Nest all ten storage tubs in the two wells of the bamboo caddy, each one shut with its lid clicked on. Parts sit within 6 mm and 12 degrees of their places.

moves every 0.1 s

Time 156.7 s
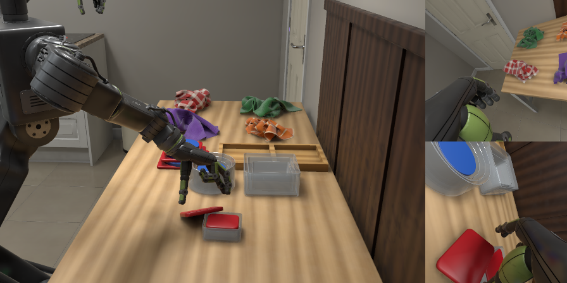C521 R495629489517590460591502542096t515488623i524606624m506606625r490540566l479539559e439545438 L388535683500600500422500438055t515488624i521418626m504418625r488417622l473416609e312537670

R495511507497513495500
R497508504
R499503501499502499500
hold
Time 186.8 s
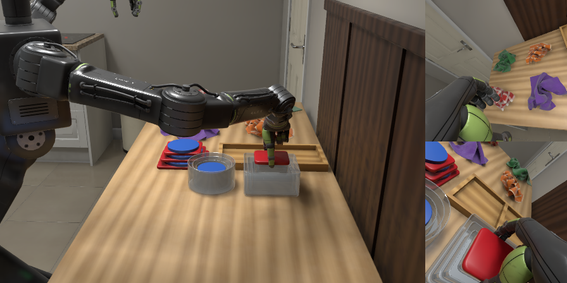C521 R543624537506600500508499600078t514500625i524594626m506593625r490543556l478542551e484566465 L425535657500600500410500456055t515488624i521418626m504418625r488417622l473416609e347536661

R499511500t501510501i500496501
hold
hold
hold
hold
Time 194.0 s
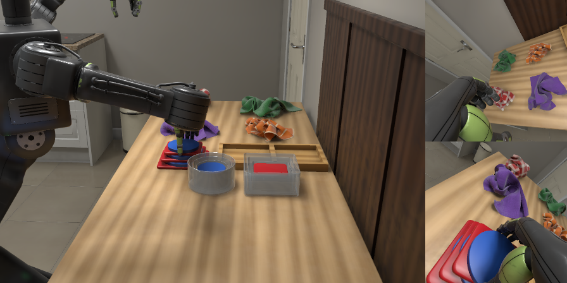C521 R478633582498600501506499600096t515490624i521606624m504607625r488603622l472602604e486570484 L425535657500600500410500456055t515488624i521418626m504418625r488417622l473416609e347536661

Rt500507502i500494502m500494501r500496500l501497501
R499497498
R499494498r500499500
R501488497500501500500t500508502i500495502r500499500
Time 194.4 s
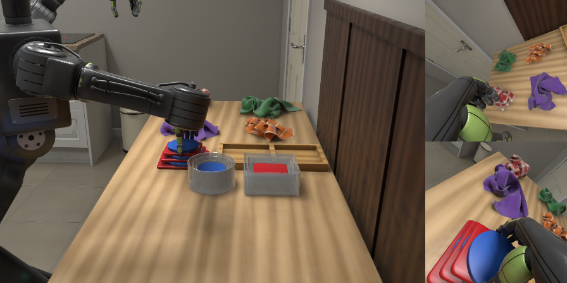C521 R478632582498600501506499600096t515490624i521604624m504604625r488601621l472599605e486570484 L425535657500600500410500456055t515488624i521418626m504418625r488417622l473416609e347536661

R502482495500502500500t500506501i500497501m500498500
R508477484500507500500t500504501i500498501r500499500l500500501
R515474473500513500500t500503501m500499500
R522480461500518500500t500503501i499499501
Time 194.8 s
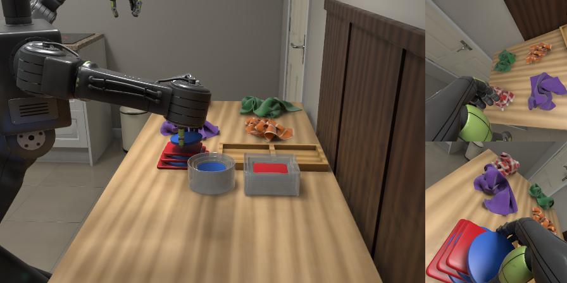C521 R481624578498600501514499599096t515490624i521604625m504604625r488601621l472599605e486566476 L425535657500600500410500456055t515488624i521418626m504418625r488417622l473416609e347536661

R526489454500521500500t500503501e494492456
R527496451500523500500t500505501i499498500e490495455
R527499451500523499500t500509502i500497501m500498500e487498456
R526501453500522499500t500510503r500498500e486498462
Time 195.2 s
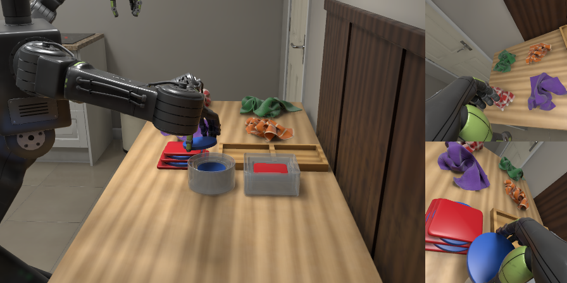C521 R493620555499600502548498588096t515489623i521603625m504604625r488601621l472598605e482564457 L425535657500600500410500456055t515488624i521418626m504418625r488417622l473416609e347536661

R525504457500520500500t500509502m500497500l500499500e486498467
R518507468500515500500t500506502e489500478
R511510479500510500500t500505501m500498500e493501488
R505507490t500504501i500498500e497501496
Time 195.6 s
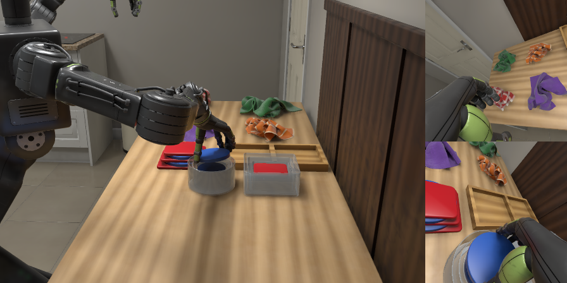C521 R501623541500600503568498574096t515490624i521604625m504604625r487600621l472597606e477563446 L425535657500600500410500456055t515488624i521418626m504418625r488417622l473416609e347537661

Re499501499
Rt499504501i500499500
Rt499504501
Ri500501500
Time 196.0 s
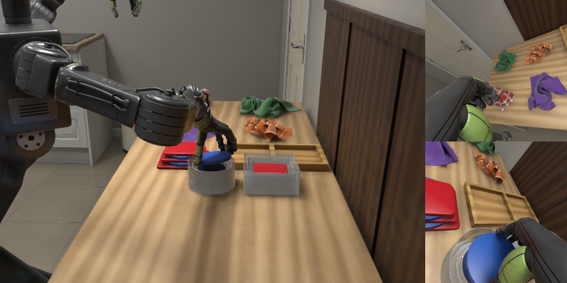C521 R501624540500600503568498573096t515488623i521602625m504603625r487600621l472597605e477564445 L425535657500600500410500456055t515488624i521418626m504418625r488417622l473416609e347536661

R499500499504500504500
R499502498508500508500
R499503498508500507500t500504501
R499502498506500505500
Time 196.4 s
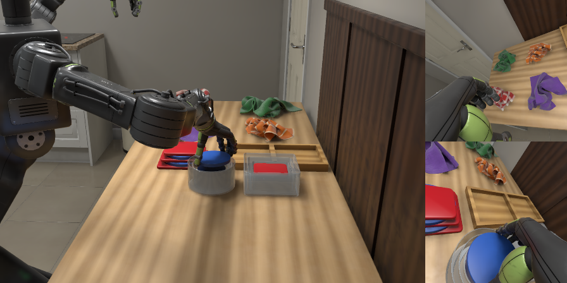C521 R501625540492599512568497573096t515489623i521604625m504604625r487600621l472597605e475564443 L425535657500600500410500456055t515488624i521418626m504418625r488417622l473416609e347537661

R499501499503500503500
R500500499501500501500t500502501l500499501
Rt500501500m500499500l500500501
Rt500499500i500501500m500501500r500501500l500501500
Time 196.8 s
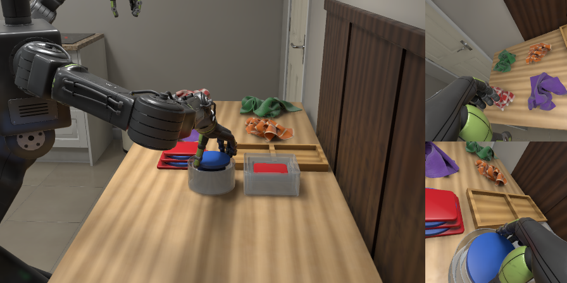C521 R501625540489598514569497573096t515488623i521604625m504604625r487600621l472597606e474564442 L425535657500600500410500456055t515488624i521418626m504418625r488417622l473416609e347537661

Rt500497499i500503499m500504500r500504500l500503498
R499498499t500496499i500506497m500506499l500505497
R499497499t500495498i500507497r500510498l500508496
R499496499499500499500t500498499i500503498r500507499l499512493
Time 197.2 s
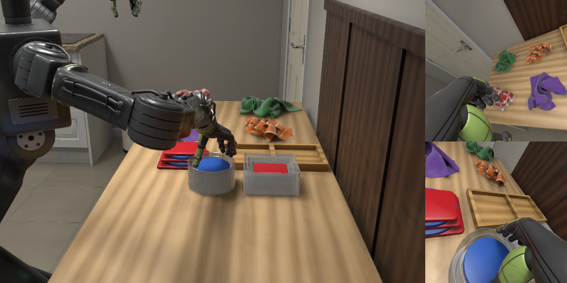C521 R501625540489598514569497573096t515484622i521606624m504609624r487605621l473599605e474564442 L425535657500600500410500456055t515488624i521418626m504418625r488417622l473416609e347536661

R497497499494500494500i500504498l499511493
R495497499489500490500t500510503i500494501m500494501r500490502l500493504
R496498499492500492500t500517503i500487501m500488501r500488502
Rt500517503
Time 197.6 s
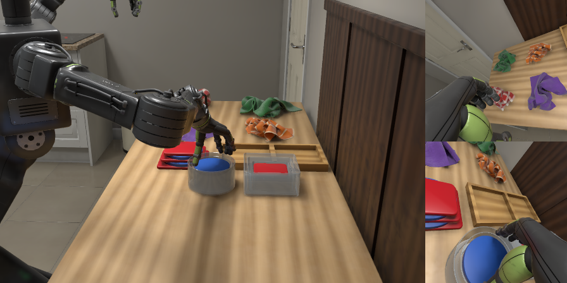C521 R500624539499600503568498573095t515491624i521599626m504604625r487601622l473599605e476564445 L425535657500600500410500456055t515488624i521418626m504418625r488417622l473416609e347536661

Rt500512501i500493499m500487501r500488500l500489504
Rt500497499i500492499m500487500r500489500l500489503
Ri500496500m500487501r500489500l500495502
Rt500506500i500495500m500495500r500496500l499499499
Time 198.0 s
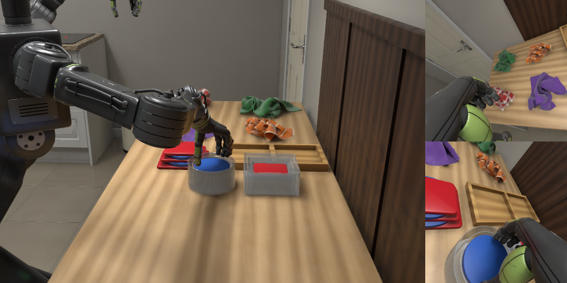C521 R500624539499600503568498573075t515498624i521587625m504588625r487588622l473584611e476564445 L425535657500600500410500456055t515488624i521418626m504418625r488417622l473416609e347536661

Rt500512500i500495500m500495500r500496500
Rt500512500r500497500l499499499
Rt500501500i500498500
Rt500504500i500495500m500497500
Rt500502500i500499500m500499500
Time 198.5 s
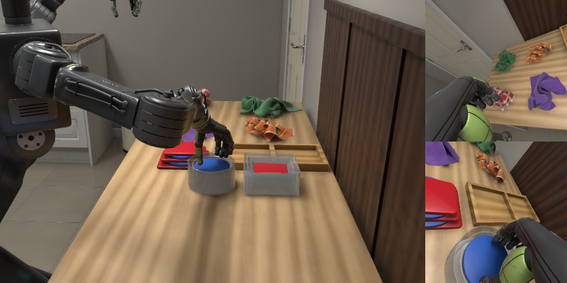C521 R500624539499600503568498573060t515508625i521583625m504583625r487584622l472585609e476564445 L425535657500600500410500456055t515488624i521418626m504418625r488417622l473416609e347536661

R499505499t500509500i500496500m500499500
R499511499t500501500i500502500m500501500
R499513500
R500511500
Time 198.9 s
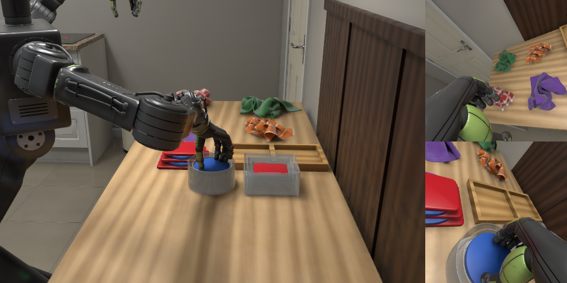C521 R500628539500600503568498573055t515511624i521582625m504582625r487584622l472585609e476566445 L425535657500600500410500456055t515488624i521418626m504418625r488417622l473416609e347536661

R499513499
R499517498m500502501
R499518497t501501500m500503501
R499519496
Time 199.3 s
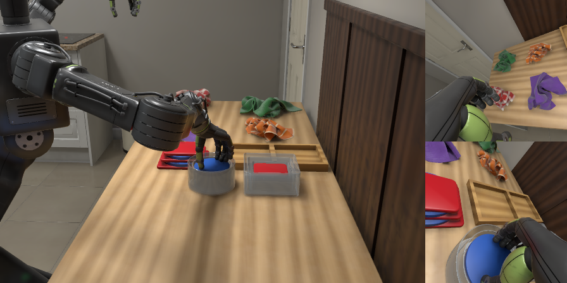C521 R500628540500600503568498573057t514509624i521582625m504581625r487584622l472585609e476566446 L424535657500600500410500456055t515488624i521418626m504418625r488417622l473416609e347536661

R499520496t502502501
Rm501504502
hold
Rt503503501m501505502
R498518496
R498509496t503504501m501506502
R498500496
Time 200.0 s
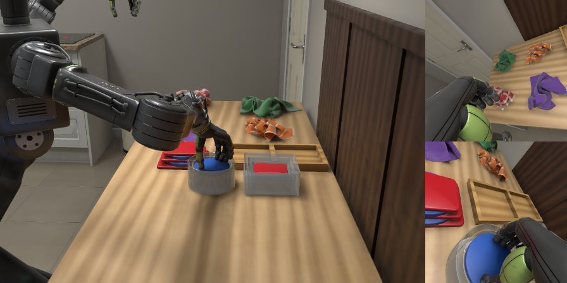C521 R500628540500600502568498573057t514510624i521583625m504582625r487584622l472585609e476566446 L424535657500600500410500456055t515488624i521418626m504418625r488417622l473416609e347537661

R499495497
R500493498m500503501e500494498
R499488499500500499500t499498500m499498499
R497485501t498492500i500506500m499503499r500505500l500506500
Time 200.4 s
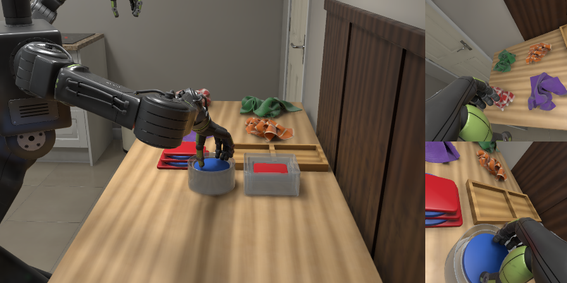C521 R500627539499600502568499573057t517513625i521583625m505587627r487584622l472585609e476564445 L425535657500600500410500456055t515488624i521418626m504418625r488417622l473416609e347537661

R494486508500496500500t498480499i500518500m499515499r500515499l500514496
R489490519500490500500t499473496i500524497m500524497r500522498l500520491
R482494534500484500500i500521496r500519498
R476497546500478500500t500488496m500511497r500512498l500509495
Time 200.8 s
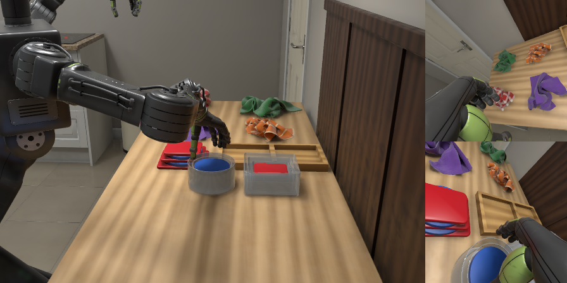C521 R496621548499600502557499582096t515488622i521606623m504607624r487605621l472604602e480564451 L425535657500600500410500456055t515488624i521418626m504418625r488417622l473416609e347537661

R472499551500476500500m500504499r500507499l500505497e517500545
R470500552500475501500
R471503551500475501500
R473508547501478500500l499503498
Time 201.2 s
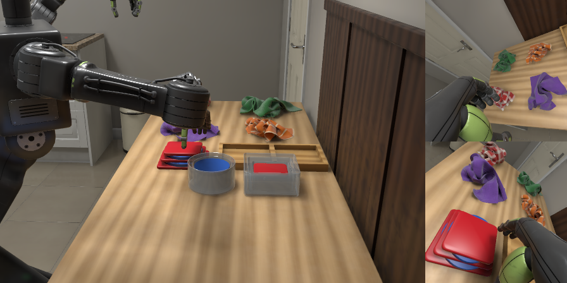C521 R484622572497600501523500597096t515484620i521610622m504611623r487612620l472607601e486564473 L425535657500600500410500456055t515488624i521418626m504418625r488417622l473416609e347537661

R481515533501484500500
R489518518501491500500
R496511506501496500500l500500499
hold
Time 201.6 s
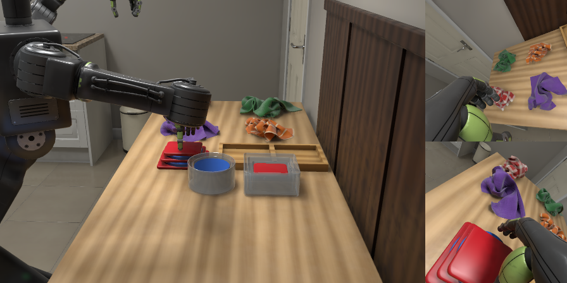C521 R479629582497600501506499600096t515484620i521610622m504611623r487612620l471610599e486568483 L425535657500600500410500456055t515488624i521418626m504418625r488417622l473416609e347537661

hold
R499499499l500501499
R499500500
R499505500500501500500l500502499
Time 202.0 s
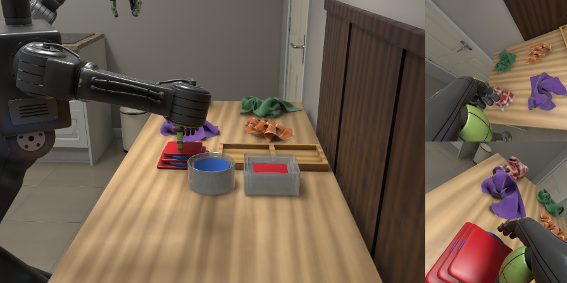C521 R478629582497600501506499600096t515484620i521610622m504611623r487612620l473606601e486568484 L425535657500600500410500456055t515488624i521418626m504418625r488417622l473416609e347537661

R499511500l500502499
R498513500500501500500
R499511499t500503502i500493503m500496503r500493502l500495503
R499507498
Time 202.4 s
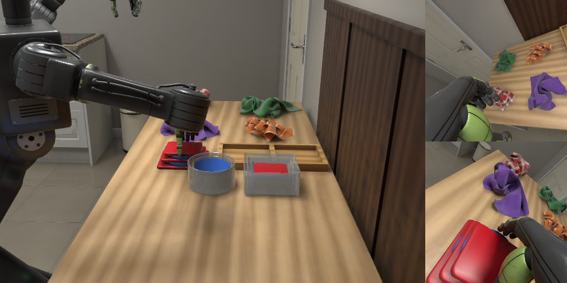C521 R478634583497600501507500600096t515484621i521609622m504610623r487610620l472606601e486572484 L425535657500600500410500456055t515488624i521418626m504418625r488417622l473416609e347537661

R500503499t500504502m500495502
Rt500505502i500497501m500499500r500497501
Rt500501500i500502499m500498500r500496500l500498501
Rt500505501i500499500m500497500
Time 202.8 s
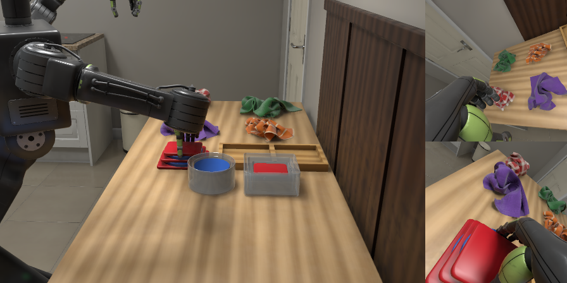C521 R478635583498600501507499600096t515486622i521605624m504608625r487604622l472602604e485572484 L425535657500600500410500456055t515488624i521418626m504418625r488417622l473416609e347537661

Rt501507502i500498501m500496501
Rt500507502
hold
hold
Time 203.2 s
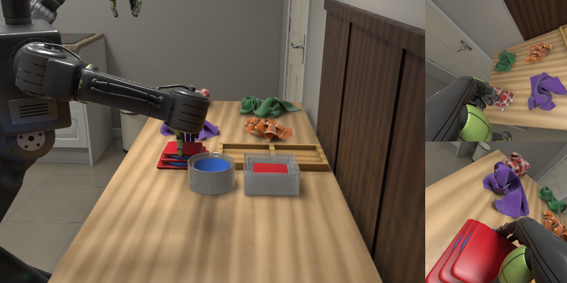C521 R478635583498600501507499600096t515487623i521605625m504608625r487603621l472600604e485572484 L425535657500600500410500456055t515488624i521418626m504418625r488417622l473416609e347537661

R499499498t500509503i500494502m500492501l500496502
R499496497t500508503
R501488497i500495501
R505479496t499509502m500498500r500497501
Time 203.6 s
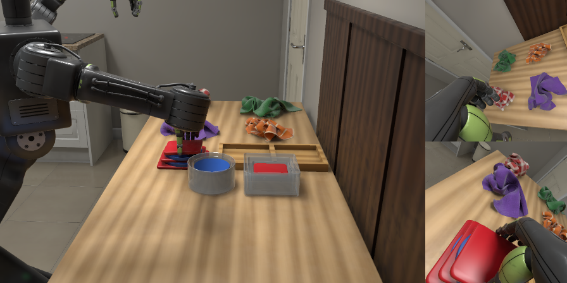C521 R478633582497600501507499600096t515487623i521603625m504602625r487603621l472597606e486571484 L425535657500600500410500456055t515488624i521418626m504418625r488417622l473416609e347537661

R515472488t499510503i500496501e504480489
R527469479t499511503
R539476472500500500500
R547488467r501499500
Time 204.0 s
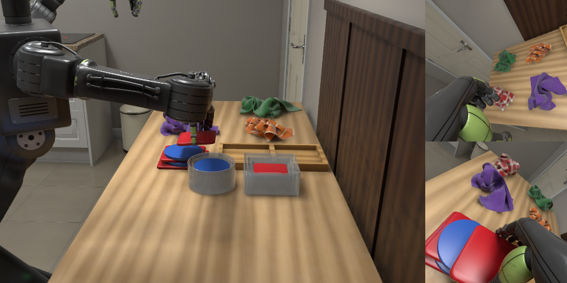C521 R492621573497600501508499600096t514487623i521602625m504602625r487602622l472596606e487563475 L425535657500600500410500456055t515488624i521418626m504418625r488417622l473416609e347536661

R550496466t500511503
R550499466
R550499465499499500500
R551499465
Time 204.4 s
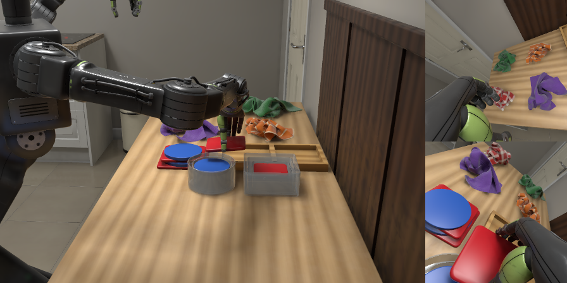C521 R511620559497600501507499600096t514487623i521602625m504602625r488602621l472596606e485563466 L425535657500600500410500456055t515488624i521418626m504418625r488417622l473416609e347536661

R551499466
R550500466e500501501
R547502467e502501507
R545504469e502503512
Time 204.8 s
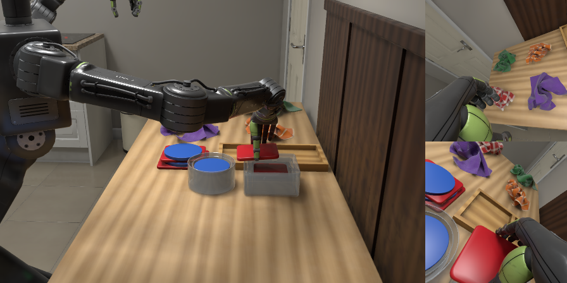C521 R536621542497600501507499600096t514487623i521602625m504602625r488602621l472596606e485564466 L425535657500600500410500456055t515488624i521418626m504418625r488417622l473416609e347537661

R532509477t501511503i500498501r499498501e503505515
R520510486
R509506493
hold
